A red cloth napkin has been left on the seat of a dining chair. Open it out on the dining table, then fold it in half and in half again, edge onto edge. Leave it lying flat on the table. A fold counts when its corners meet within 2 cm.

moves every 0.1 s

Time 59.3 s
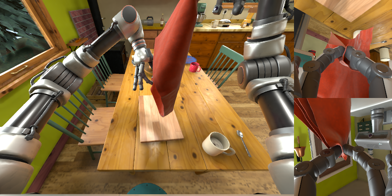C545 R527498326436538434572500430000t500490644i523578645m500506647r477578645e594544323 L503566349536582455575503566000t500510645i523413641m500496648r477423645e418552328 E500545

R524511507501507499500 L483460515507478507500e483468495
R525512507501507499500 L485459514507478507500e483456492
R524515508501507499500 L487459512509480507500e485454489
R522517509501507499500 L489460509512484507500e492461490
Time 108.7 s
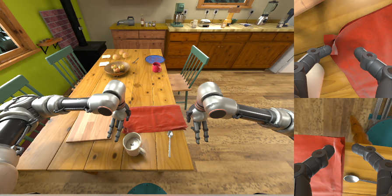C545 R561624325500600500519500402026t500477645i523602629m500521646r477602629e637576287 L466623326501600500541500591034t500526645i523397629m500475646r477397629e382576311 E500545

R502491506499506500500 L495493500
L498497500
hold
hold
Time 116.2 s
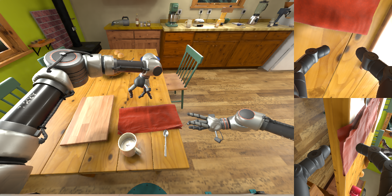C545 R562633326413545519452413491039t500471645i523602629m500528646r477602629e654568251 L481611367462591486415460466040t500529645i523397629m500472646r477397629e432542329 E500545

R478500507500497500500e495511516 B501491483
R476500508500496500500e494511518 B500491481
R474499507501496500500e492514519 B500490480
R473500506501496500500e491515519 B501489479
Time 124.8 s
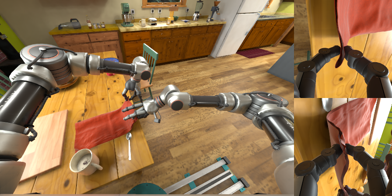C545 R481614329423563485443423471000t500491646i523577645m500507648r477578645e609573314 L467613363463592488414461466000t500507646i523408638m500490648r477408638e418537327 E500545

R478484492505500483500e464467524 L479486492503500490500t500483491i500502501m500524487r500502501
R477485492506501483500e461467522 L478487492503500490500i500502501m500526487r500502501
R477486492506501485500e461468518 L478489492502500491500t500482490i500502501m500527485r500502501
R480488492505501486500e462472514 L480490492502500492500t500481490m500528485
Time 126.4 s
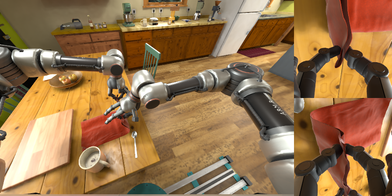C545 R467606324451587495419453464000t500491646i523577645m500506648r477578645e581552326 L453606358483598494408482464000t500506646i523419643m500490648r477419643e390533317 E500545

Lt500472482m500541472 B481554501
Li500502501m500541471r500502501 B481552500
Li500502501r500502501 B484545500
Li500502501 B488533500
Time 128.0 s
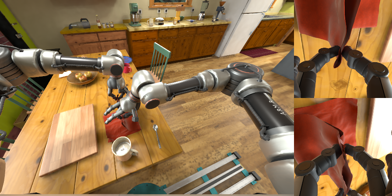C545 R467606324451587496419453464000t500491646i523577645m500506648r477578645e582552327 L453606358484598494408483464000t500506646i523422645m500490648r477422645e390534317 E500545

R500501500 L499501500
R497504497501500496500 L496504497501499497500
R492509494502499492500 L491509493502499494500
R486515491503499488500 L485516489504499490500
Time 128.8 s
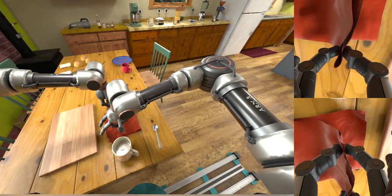C545 R459617317481598501410483460000t500491645i523577645m500506648r477578645e554547328 L443617351509600503409509459000t500506646i523422645m500490648r477422645e367544302 E500545

R485518488504499485500 L483519487504498488500
R490513491503499489500 L488513490503498491500
R494507495502500494500 L493508494502499495500
R498503498t500528483 L497504498501500498500
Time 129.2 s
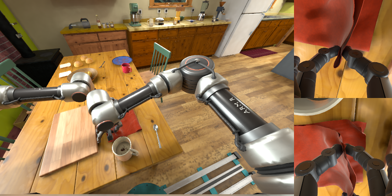C545 R455623313497600505409499459000t500491645i523577645m500506648r477578645e539546325 L438623347522597508412523458000t500506646i523422645m500490648r477422645e358550291 E500545

L500501500500500499500
hold
L500500500
R500501500 L499501500
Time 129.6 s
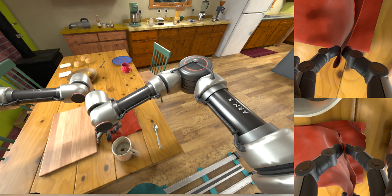C545 R454623313498600505409500459000t500491645i523577645m500506648r477578645e538546325 L437623346523597508413524458000t500506646i523422645m500490648r477422645e357551291 E500545

R499505500499499499500 L498504499
R498509500498498499500 L496508498
R497512499498497499500 L495511498499499500500
R497514499499497499500 L495512497
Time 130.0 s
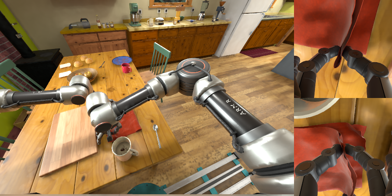C545 R453627313499600503410500457000t500491645i523577645m500506648r477578645e537549325 L436626346523597508413524457000t500506646i523422645m500490648r477422645e356552290 E500545

R497512498499497499500 L494511496e496501495
R496509496498498499500 L494509496
R495506495499498500500 L495506496
R494504495499498500500 L495505496
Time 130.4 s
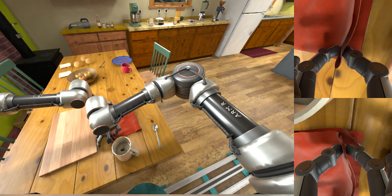C545 R452631311500600501412500453000t500491645i523577645m500506648r477578645e534552324 L433630344523597507413524457000t500506646i523422645m500490648r477422645e355553288 E500545

R494503495 L495504495
R494502494499499500500 L495503495
R494503493 L495503495
R495504494500498499500e492498497 L495503496
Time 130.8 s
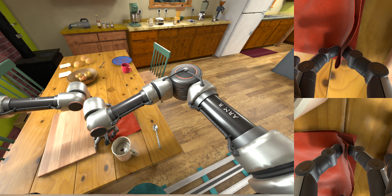C545 R449631310499600500412499452000t500491645i523577645m500506648r477576646e532553323 L431632342523597508413524457000t500506646i523422645m500490648r477422645e353554285 E500545

R497503496 L497502497
R498503497
hold
hold
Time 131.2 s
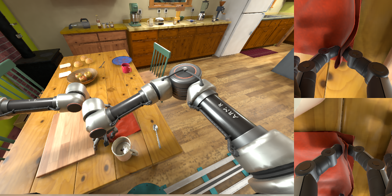C545 R448632309498600500413498451000t500491645i523577645m500506648r477575646e531552323 L431632341523597508413524457000t500506646i523422645m500490648r477422645e352554285 E500545

R499503498498499500500m500459470 L499501500500500501500m500541472
R498503498496499502500t500519489i500507497m500470480r500505498 L499501500500501503500t500482488i500494497m500531481r500494497
R498502498496499505500t500502496i500517491m500493493r500516492 L498501499499501503500t500500496i500484491m500510493r500484491
R498501498496499506500t500490499i500519489m500511498r500521489 L498500499499500503500t500513499i500484491m500493498r500484491
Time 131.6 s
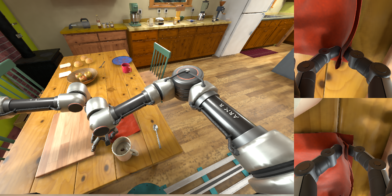C545 R447632308492600495413490451000t500491644i523589640m500507646r477585642e534554324 L430633341519598507412520458000t500508644i523412640m500491646r477412640e353554285 E500545

R498500498496499507500t500487500i500515490m500514499r500515491 L498500499499500504500t500515500i500483489m500490500r500483489
R498500498496500508500t500486501i500510492m500515501r500512491 L498501498499500504500t500514501i500488491m500487501r500488491
R498500498496500507500t500493501m500507501r500508493 L497501498498500504500t500507501m500494501
R496501497496500506500t500498501m500501501r500507494 L496501499498500505500t500502500r500497497
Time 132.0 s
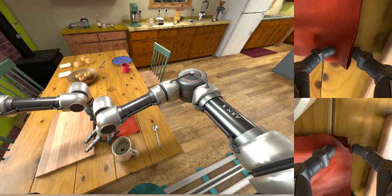C545 R446632307482598489415478452024t500478645i523601631m500520646r477600632e540558326 L429633340513599505411514457023t500521645i523398630m500480646r477398630e354553287 E500545

R495502496t500501500i500502498m500499500 L497500499499500504500
R495502495t500506498i500499501m500492497r500500501 L498499499499500502500m500501500
R495502494t500510497i500494505m500486495r500494505 L498499499499500502500
R495503496t500508497m500489496r500494505
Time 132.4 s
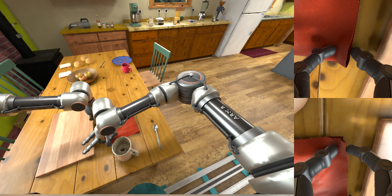C545 R444633305480597487416476452009t500484643i523599633m500511643r477598633e539560325 L428633340509600503410510457022t500521645i523397629m500481646r477398629e355553289 E500545

R497504498t500504499i500494505m500496499r500492507 L499499500500500501500
Rt500501501i500494505m500502502 L499498500500500501500
R499498499t500499501m500504502r500499500 L496495499
R499493499i500499500m500504502r500502499 L493492497
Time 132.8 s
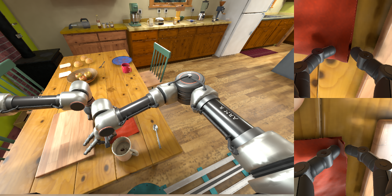C545 R443633304480597487416476452007t500486643i523593638m500511644r477592638e538560325 L426631339508600503410509457022t500521645i523397629m500481646r477398629e355552288 E500545

R499486500t500499501i500503498r500501499 L493486497
R500481500t500499501m500502501 L495481499
R501477500t500494502i500509492m500506502r500509492 L496477505
R501475500t500494501i500507494m500506501r500510492 L496475510
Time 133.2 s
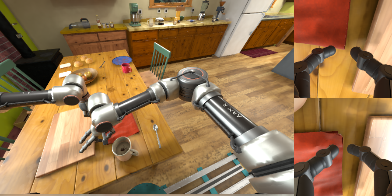C545 R443624304480597488416476452014t500483645i523598633m500515646r477597634e539556325 L424622341508600504410509457022t500521645i523397629m500481646r477398629e353550285 E500545

R501477501i500506495m500505501 L497477510e501488501
R500481501 L498481506e502488501
R500489500e500492500 L499489503
Re501494500
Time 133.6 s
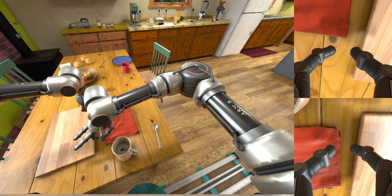C545 R443617304480597488416476452021t500480645i523603629m500518647r477603629e540551326 L423615343508600503410509457022t500521645i523397629m500481646r477398629e354545286 E500545

hold
hold
hold
hold
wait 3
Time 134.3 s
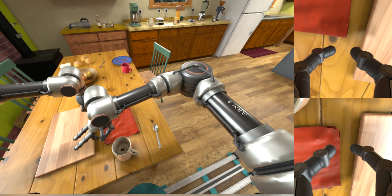C545 R443617304480597487416476452021t500479645i523603629m500519647r477603629e540551326 L423616343508600503410509457022t500521645i523397629m500481646r477398629e354545286 E500545

R505492504t500494500m500506500 L498499499501505500500t500506500m500494500
R511483508t500489500m500511500 L494498497503512500500t500512500m500488500
R519476513t500484500m500516500 L491496495506519499500t500516500m500484500
R526472516t500482500m500518500 L488495493508525499500t500518500m500482500
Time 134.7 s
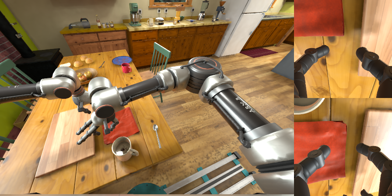C545 R450609309480597488416476452045t500468645i523603629m500531647r477603629e545547327 L420615341510599508403512478046t500532645i523397629m500468647r477398629e351546281 E500545

R537476519500503500500t500481500m500519500 L486494493508528499500t500519500m500481500
R545482520500506499500t500480500m500519500 L486494493508528499500t500520500m500481500
R551488520500507498500e550488501 L486495492508528499500
R553492519500507498500e552490498 L486496490508529500500
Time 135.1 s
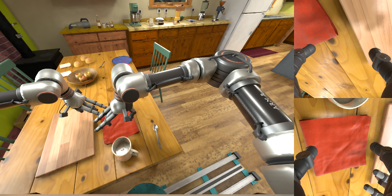C545 R467603316479597489412477458082t500450645i523603629m500550647r477603629e565542328 L415613338516598514402513517083t500551645i523397629m500449647r477398629e345548269 E500545

R554493519500507498500e551494495 L486497489508529500500
R554493519501507498500e553493491 L487497489508528499500
R554493519501507498500 L488498489508528499500
R554493519500507498500 L488499488509529499500
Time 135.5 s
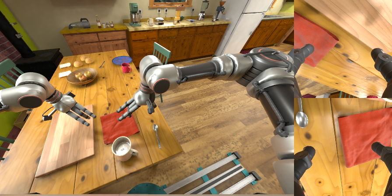C545 R491599324480598493408479467088t500446645i523603629m500552647r477603629e588539324 L409611334524596517419510558089t500554645i523397629m500447647r477398629e341551257 E500545

R554493520500507498500 L489500487509529499500
R554494519500507498500 L489500487508528499500
R552494518500507498500 L489500487508528499500
R548494517501507498500e536495479 L489500487508528500500
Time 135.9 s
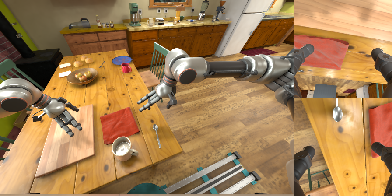C545 R517596333481598496404480478089t500446645i523603629m500552647r477603629e609540315 L404611327534592517456500590090t500554645i523397629m500447647r477398629e339554245 E500545

R538495514501506498500 L489500487507526500500
R528496511500504498500 L491500489506522500500
R517498507 L494501493504516500500
R509499504500501499500 L496501496502509499500
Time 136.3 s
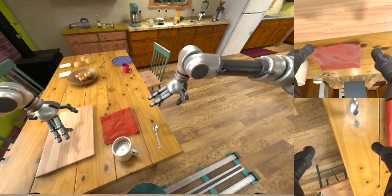C545 R528595337482598497403482483089t500446645i523603629m500552647r477603629e618539309 L401611323539591514483492598090t500554645i523397629m500447647r477398629e339555239 E500545

L498500499501504500500
hold
L500500500500500500500
hold
Rt500498500m500502500 Lt500502500m500498500
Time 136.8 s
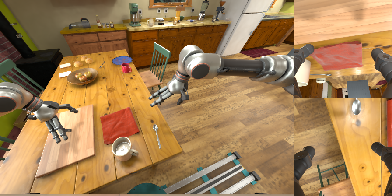C545 R528595337483598497403483484089t500446645i523603629m500552647r477603629e619539309 L400611323540591514485491599090t500554645i523397629m500447647r477398629e339555238 E500545

Rt500492500m500508500 Lt500507500m500493500
Rt500486500m500513500 Lt500513500m500488500
Rt500484500m500516500 Lt500516500m500485500
Rt500489500
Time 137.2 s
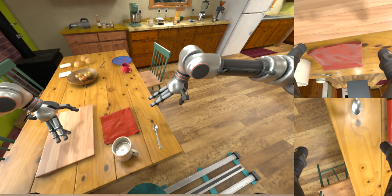C545 R528595337483598497403483484118t500432645i523603629m500568647r477603629e619539309 L400611323540591514485491599117t500568645i523397629m500433647r477398629e339555238 E500545

Rt500494500 Lt500507500
Rm500501500 Lt500504500
Lt500501500
hold
hold
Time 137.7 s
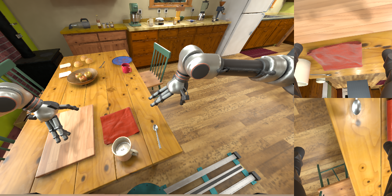C545 R528595337483598497403483484125t500428645i523603629m500571647r477603629e619539309 L400611323540591514485491599125t500572645i523397629m500430647r477398629e339555238 E500545

hold
hold
R492501496500498501500
R483501491499495501500
R471502486498491502500
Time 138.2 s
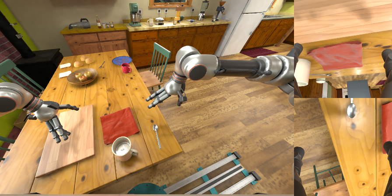C545 R523595335482598495404481479125t500428645i523603629m500571647r477603629e616539311 L400611323540591514485491599125t500572645i523397629m500430647r477398629e339555238 E500545

R461503482498487503500
R455503478497485504500e467501519
R452503476497485504500e464501519
R452503476497485504500e462504518
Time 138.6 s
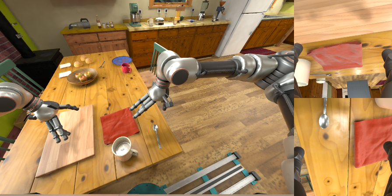C545 R503597325479597487412475459125t500428645i523603629m500571647r477603629e603540319 L400611323540591514485491599125t500572645i523397629m500430647r477398629e339555238 E500545

R452503477497485505500e459508517
R452503477497485505500e458508515
R452504476497485505500e455508513
R452504476497485504500e454510511
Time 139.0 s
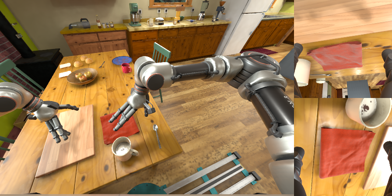C545 R484598316477595478424469443125t500428645i523603629m500571647r477603629e584543326 L400611323540591514485491599125t500572645i523397629m500430647r477398629e339555238 E500545

R452503477497485504500e454508508
R452503477497485505500
R453504477498485505500
R453507477498484505500
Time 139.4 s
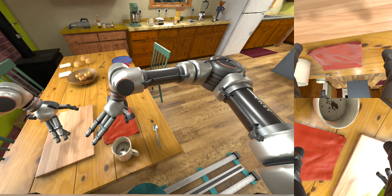C545 R460600304478592468444461427125t500428645i523603629m500571647r477603629e562547328 L400611323540591514485491599125t500572645i523397629m500430647r477398629e339555238 E500545

R455513477497485504500
R458522478498491503500
R463530479e463515493
R470533482
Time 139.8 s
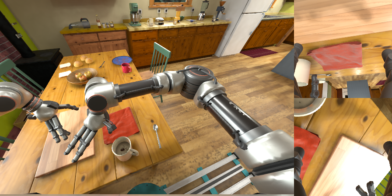C545 R443609294479591463454458422125t500428645i523603629m500571647r477603629e542554326 L400611323540591514485491599125t500572645i523397629m500430647r477398629e339554238 E500545

R477533485
R485528491
R493522496
R497517498
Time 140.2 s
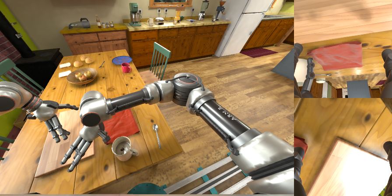C545 R437621291479591463454458422125t500428645i523603629m500571647r477603629e534561324 L400610323540591514485491599125t500572645i523397629m500430647r477398629e339555238 E500545

R499516499
R500515500
R500513500
R500508500
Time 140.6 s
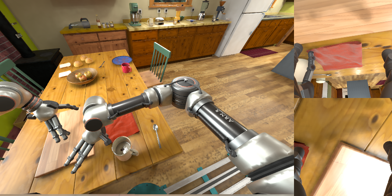C545 R437626291478591464453458422125t500428645i523603629m500571647r477603629e534565323 L400610323540591514485491599125t500572645i523397629m500430647r477398629e339555238 E500545

hold
hold
R500502500t500499499
R500499500
R500496500
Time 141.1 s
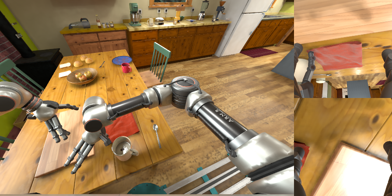C545 R437626291479591464453459422125t500428645i523603629m500571647r477603629e534564323 L400610323540591514485491599125t500572645i523397629m500430647r477398629e339555238 E500545

R500489500
R501483500e500490501
R501480500e500487501
R500479500e500488501
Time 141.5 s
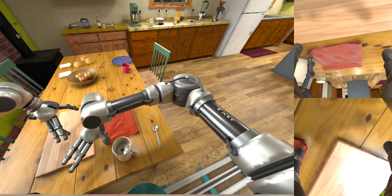C545 R437621291478591464453458422126t500427645i523603629m500571647r477603629e534562324 L400611323540591514485491599125t500572645i523397629m500430647r477398629e339555238 E500545

R500482500e500490501
R500487500
R500493500
hold
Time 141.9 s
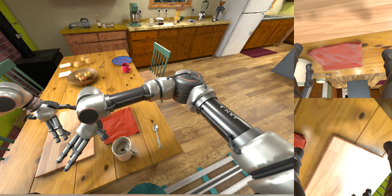C545 R437614291478591464453458422126t500427645i523603629m500571647r477603629e534558324 L400611323540591514485491599125t500572645i523397629m500430647r477398629e339555238 E500545

hold
hold
R497509497
R495517494
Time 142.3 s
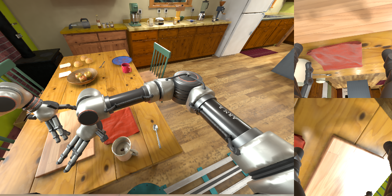C545 R436616290478591464453458422126t500427645i523603629m500571647r477603629e534559324 L400611323540591514485491599125t500572645i523397629m500430647r477398629e339555238 E500545

R495519494
R496517496
R498515497
R499513498
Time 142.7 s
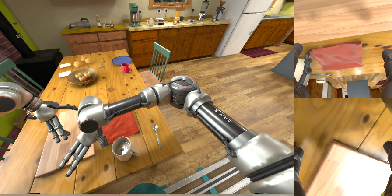C545 R435623288479591463453458422126t500427645i523603629m500571647r477603629e532563323 L400611323540591514485491599125t500572645i523397629m500430647r477398629e339555238 E500545

R500512498
R500511499
R500507499
Rt500501501
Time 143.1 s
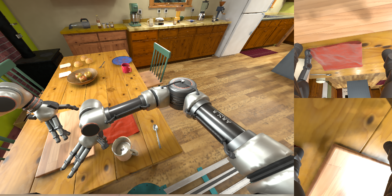C545 R434627288479591465453459422126t500427644i523603629m500571647r477603629e531565323 L400611323540591514485491599125t500572645i523397629m500430647r477398629e339555238 E500545

hold
R500503500
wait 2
R500501500
R500498500
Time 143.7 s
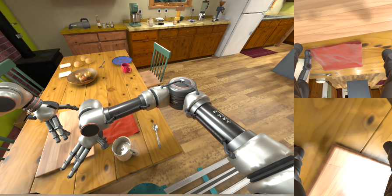C545 R434627288479591465453459422125t500428645i523603629m500571647r477603629e531565322 L400611323540591514485491599125t500572645i523397629m500430647r477398629e339555238 E500545

R500496500
R500494500
R500492500
R500490500
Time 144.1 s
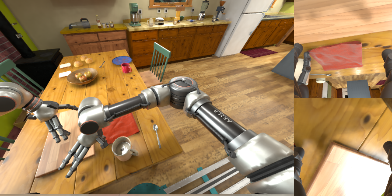C545 R434624287478591464453458422125t500428645i523603629m500571647r477603629e532564323 L400611323540591514485491599125t500572645i523397629m500430647r477398629e339555238 E500545

R500488500e500491501
R500487500e500490501
R500486500e501491501
R500485500
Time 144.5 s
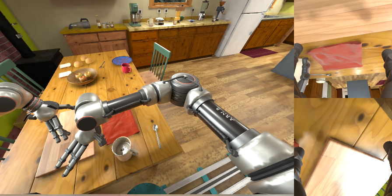C545 R435618288478591464453458422125t500428645i523603629m500571647r477603629e532560323 L400611323540591514485491599125t500572645i523397629m500430647r477398629e339555238 E500545

R499488500
R500493500
R500497500
hold
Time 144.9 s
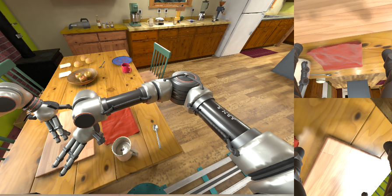C545 R434615288478591464453458422125t500428645i523603629m500571647r477603629e532559323 L400611323540591514485491599125t500572645i523397629m500430647r477398629e339555238 E500545

hold
R499507498500499500500
R499513497
R500515498
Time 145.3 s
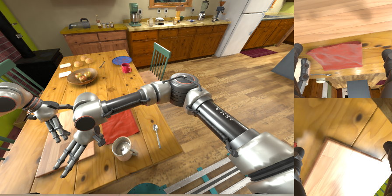C545 R434619287479591463454458422125t500428645i523603629m500571647r477603629e531560323 L400611323540591514485491599125t500572645i523397629m500430647r477398629e339555238 E500545

R500515500
R500514500
R500512499
R500510500
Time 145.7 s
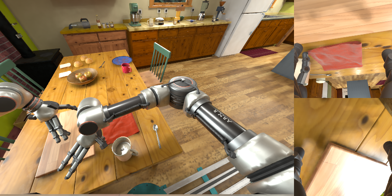C545 R434625287479591463454458422125t500428645i523603629m500571647r477603629e531564322 L400611323540591514485491599125t500572645i523397629m500430647r477398629e339555238 E500545

R499508500
R499507500
R500505500
R501503500
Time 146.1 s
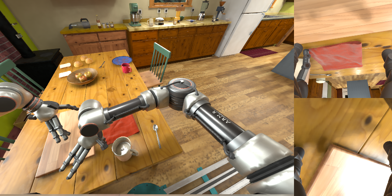C545 R434627287479591464454458422125t500428645i523603629m500571647r477603629e531565322 L400611323540591514485491599125t500572645i523397629m500430647r477398629e339555238 E500545

R501502501
R501502502
R502502502t500499499
R502501503t500498499
